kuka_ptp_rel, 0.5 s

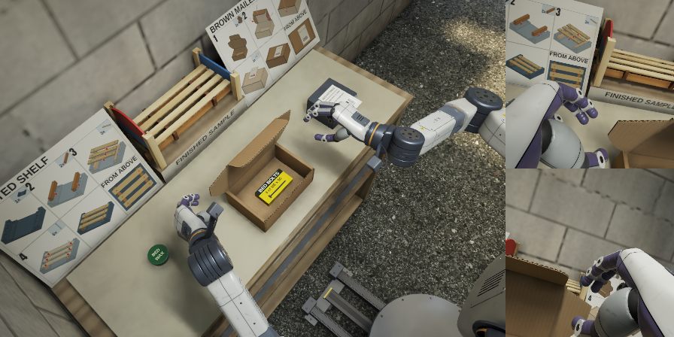R joints 75 31 -68 115 6 -76 88, 641 -32 263, 71 29 -65, 70 -16 70, 40, tips 15 20 124, 24 75 126, 6 75 125, -10 41 65, -21 40 59. L joints 57 39 -21 79 61 -67 51, 727 287 201, 27 -70 -66, -93 -36 0, 40, tips 15 -19 124, 24 -74 125, 6 -74 125, -10 -40 66, -22 -39 60. Torso joints 600. Camera 322 485 1077, 38 -34 -86, -74 -67 -6

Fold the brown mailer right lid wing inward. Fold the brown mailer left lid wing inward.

R: PTP_REL {A1 -2.08, A2 6.25, A3 6.97, A4 -7.61, A5 20.75, A6 11.37, A7 0.43}
R: GRIP(40.3)
R: SET_ring({ring_x 0.0, ring_y -1.0, ring_z 0.7})
L: PTP_REL {A1 2.23, A2 -1.77, A3 -0.43, A4 -5.00, A5 -0.92, A6 1.75, A7 -1.37}
L: GRIP(40.4)
